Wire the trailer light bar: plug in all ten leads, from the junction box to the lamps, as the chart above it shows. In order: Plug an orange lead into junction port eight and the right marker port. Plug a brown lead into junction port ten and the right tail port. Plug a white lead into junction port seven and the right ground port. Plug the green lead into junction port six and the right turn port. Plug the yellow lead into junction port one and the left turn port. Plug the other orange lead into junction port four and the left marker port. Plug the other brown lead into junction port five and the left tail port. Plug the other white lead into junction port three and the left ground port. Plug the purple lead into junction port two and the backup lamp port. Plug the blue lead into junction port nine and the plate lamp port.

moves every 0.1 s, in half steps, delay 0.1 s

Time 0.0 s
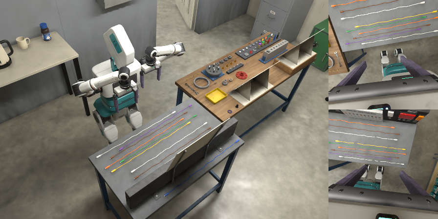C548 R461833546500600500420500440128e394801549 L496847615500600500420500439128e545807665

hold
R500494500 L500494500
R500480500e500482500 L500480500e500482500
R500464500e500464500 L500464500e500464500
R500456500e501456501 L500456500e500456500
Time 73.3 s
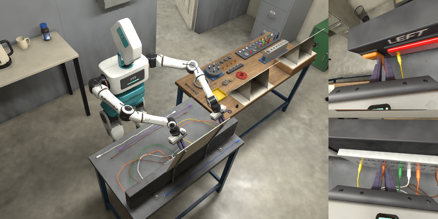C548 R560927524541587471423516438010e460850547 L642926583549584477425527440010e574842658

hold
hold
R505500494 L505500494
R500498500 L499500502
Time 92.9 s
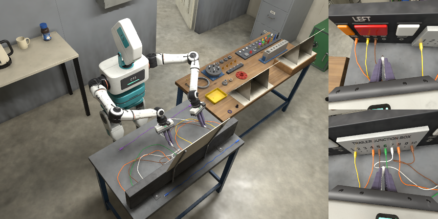C548 R542918536538586466415518450010e449841536 L600919577536587466431500427010e575833669

R587522493500482497500 L546522455498518499500
R574526484500488497500 L539526457500514500500
R555526479498492496500 L531526464500508500500
R536522477 L525522471498504499500
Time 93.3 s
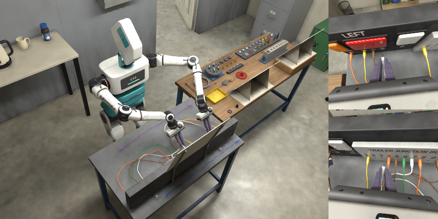C548 R560924534543585471422519440010e459848545 L610924567531587461423500437010e574837660

R517514485 L512512484
hold
R498500499500500500500
hold
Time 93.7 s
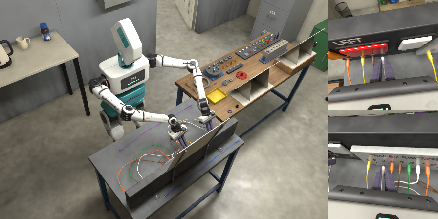C548 R564926532545585471423519439010e461850547 L612926565531586460422500437010e574839658

hold
R503504500 L501500496
R504508498 L503500492
R507506495 L505502491
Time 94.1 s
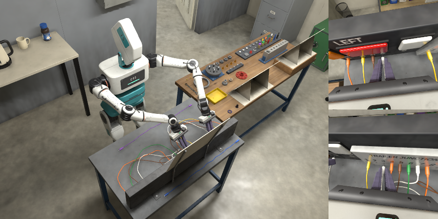C548 R564926532544585471423519439010e462851548 L613926564531586460422499437010e574839657

R509502489 L506502489
R510500487 L507500488
R510500487 L510498487
R511500486 L512500484
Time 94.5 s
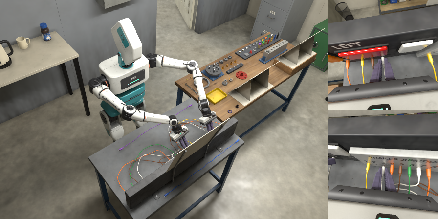C548 R565927530544585471423519439010e463852550 L614927562531587461422500437010e573840655

R512500484 L514500483
R514500483 L515500481
R515500481 L514498483
hold
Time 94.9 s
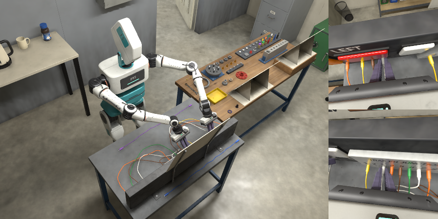C548 R566927529543586472423519439010e465852552 L615927561530587462422500437010e572841653

L512498484
hold
hold
R505500494 L505500494
